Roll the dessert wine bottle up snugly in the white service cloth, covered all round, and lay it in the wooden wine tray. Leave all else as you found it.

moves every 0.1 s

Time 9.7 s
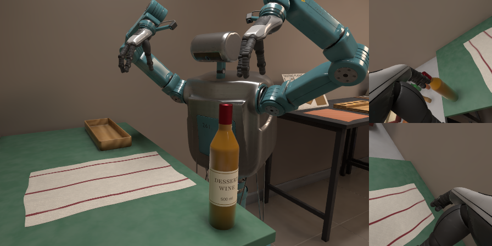C514 R461506483500600500437500423096t515488623i521606624m504606625e442488559 L544507419500600500563500577096t515512623i521394624m504394625e617503439

Lm500501500
R500504500t500506501i500494501m500494500 L501500494501500502500t500499500m500501500
R500510501500499500500t500511501i500489501m500488500 L502501486503499505500t500491503i500506502m500503501
R500517502500497500500t500511501i500488501m500488500 L504503475506499509500t500498501i500502501m500503500
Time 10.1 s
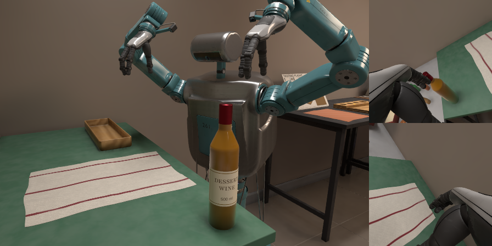C514 R461509483500600500438500422086t515496624i521597626m504598625e441489560 L545507415495600503563501578096t515508624i521397625m504396626e618505438

R501524503500496500500t500512500i500488500m500488500 L505504466509499512500t500492502i500503501
R501529503500496500500t500512500i500489500m500488500 L506505462510499513500t500485503i500507502m500505500
R501532503500495500500t500512500i500489500m500488500 L505509463510498514500t500498501i500501500m500501500
R501534503500495500500t500512500i500489500m500488500 L503514466510498515500t500506499i500499500
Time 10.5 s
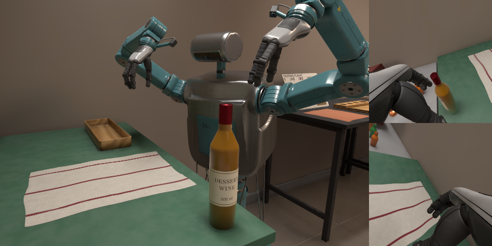C514 R462522484499600500443499418058t515510624i521583626m504583625e436495562 L546510399475595518561501579085t515500626i521403627m504399626e620512436

R501535504500495500500t500505500i500498500m500499500 L500519470510498515500i500496499
R501535504500495500500t501514498i500492499m500496499e489514509 L499524473510498514500
R501535504500495500500t500501500i500497500m500497500 L497529476510498514500
R501534503500495500500t500503500i500496500m500497500 L496532479510498515500
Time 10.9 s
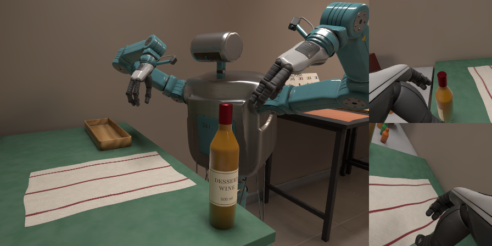C514 R462538486499600499450499414043t516519624i521576625m504578625e431501565 L544521389455583532559501581094t515508624i521399626m504398625e623520435

R501534503499495499500t501513498i500490498m500493499 L495535480510498515500
R501535504499495499500t500499500i500501500m500499500 L494537482510499515500
R501535504500495500500i500503500 L493538484510499515500e507518501
R501535503500495500500 L493539485510498514500e504515500
